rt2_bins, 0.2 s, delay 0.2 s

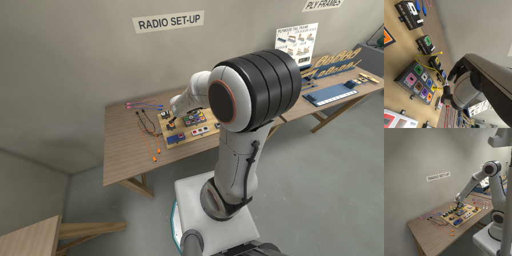R 589 -46 99, 11 -63 -77, 99 10 5, 8, tips 24 46 155, 25 88 156, 9 62 103, -14 57 93, -30 56 83. Base. Camera 12 139 714, 57 -15 -81, -25 -97 0

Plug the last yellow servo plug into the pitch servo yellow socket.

0 137 129 136 170 113 117 239 128 128 128 128 128 128 128 128 128 128 128 128 128 128 128 128 128 128
